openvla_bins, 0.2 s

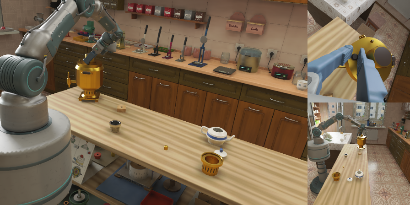R -393 -249 1532, -71 58 40, 15 -43 89, 17. Base. Camera 660, 9 -92 -39

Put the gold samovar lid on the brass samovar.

127 129 128 127 128 128 91 128 128 128
